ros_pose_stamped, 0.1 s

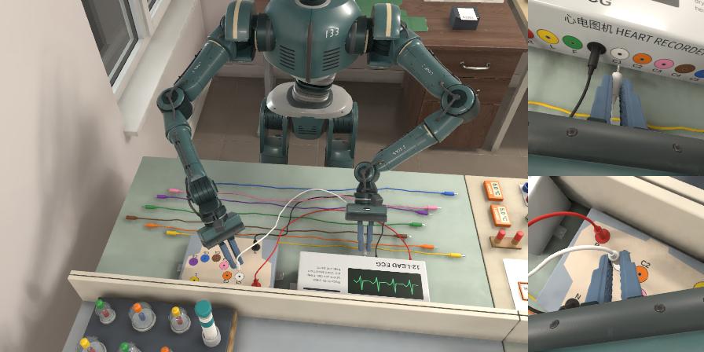R 675 -150 101, 47 42 -78, 66 -75 0, 11. L 558 193 47, 77 3 -64, 2 -100 -2, 11. Base. Camera 1301 48 1145, -66 -12 -74, -13 99 -4
right_pose: {position: {x: 0.6755, y: -0.1501, z: 0.1013}, orientation: {x: -0.881, y: -0.335, z: -0.313, w: 0.118}}
right_gripper: {position: 0.0106}
left_pose: {position: {x: 0.5576, y: 0.1931, z: 0.0471}, orientation: {x: -0.905, y: -0.007, z: -0.424, w: 0.014}}
left_gripper: {position: 0.0105}
base: {forward: 0.0000, left: 0.0000, turn_left: 0.000}

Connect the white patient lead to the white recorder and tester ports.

right_pose: {position: {x: 0.6764, y: -0.1485, z: 0.0899}, orientation: {x: -0.880, y: -0.333, z: -0.317, w: 0.118}}
right_gripper: {position: 0.0000}
left_pose: {position: {x: 0.5624, y: 0.1923, z: 0.0456}, orientation: {x: -0.905, y: -0.005, z: -0.426, w: 0.009}}
left_gripper: {position: 0.0000}
